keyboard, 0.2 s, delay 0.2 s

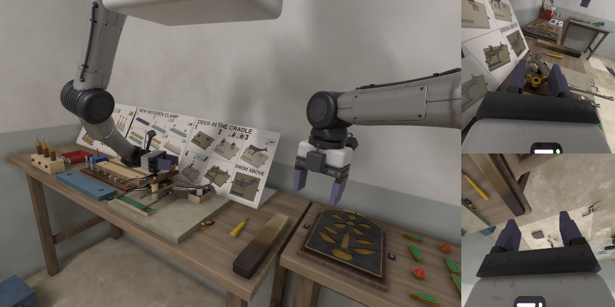R 201 227 472, 0 100 0, 72 0 -69, 70. L -203 327 851, 96 0 -29, -29 1 -96, 40. Base. Camera 467, 2 31 95, 100 -6 0

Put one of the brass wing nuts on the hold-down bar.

L> z12
